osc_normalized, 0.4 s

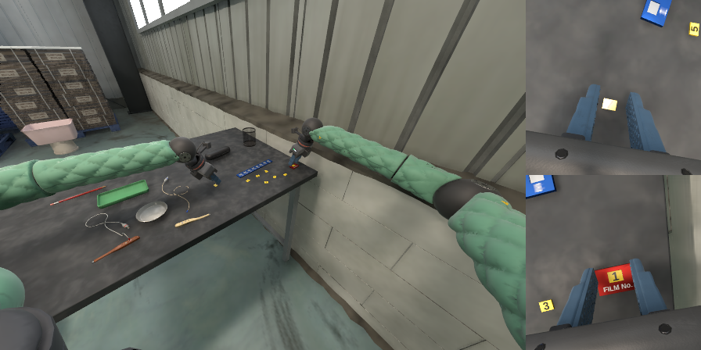R 936 65 27, 19 30 -93, 85 -53 1, 36. L 691 378 32, 44 -21 -87, -41 -91 1, 29. Camera 149 26 484, 79 20 -57, 25 -97 0

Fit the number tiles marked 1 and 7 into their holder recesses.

[0.002, 0.001, 0.021, -0.001, 0.003, 0.000, 0.35, 0.000, 0.000, 0.000, 0.000, 0.000, 0.000, 0.47]
